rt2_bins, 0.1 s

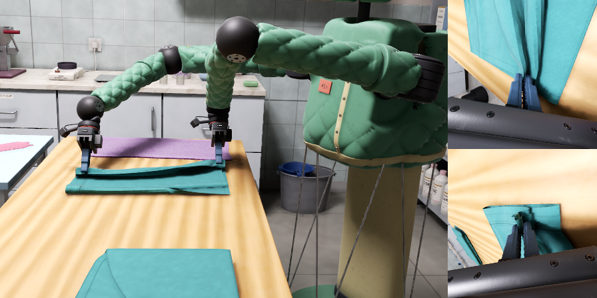R 867 -343 836, 31 54 -79, -39 -68 -62, 7. L 444 -229 835, 30 54 -79, -40 -68 -62, 4. Base. Camera 1383 1184 1375, -54 -79 -28, -83 55 4

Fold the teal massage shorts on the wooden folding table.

0 128 129 128 128 128 128 237 128 128 128 128 128 128 255 128 128 128
